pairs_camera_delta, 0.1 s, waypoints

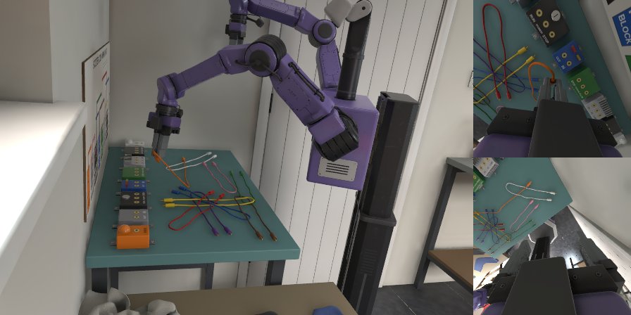R -6 -402 1545, -11 95 31, 22 -28 94, 94. L -246 -13 1230, -21 97 15, -85 -26 45, 10. Base. Camera 1349, 11 -95 -31

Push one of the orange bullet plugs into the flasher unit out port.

R: position x=+0 y=+0 z=+0 rotation rx=+0.1 ry=+0.0 rz=+0.1 | L: position x=+7 y=+23 z=-76 rotation rx=-11.6 ry=+8.3 rz=+10.1 grip=-10 | base forward=+0 left=+0 turn_left=+0.0
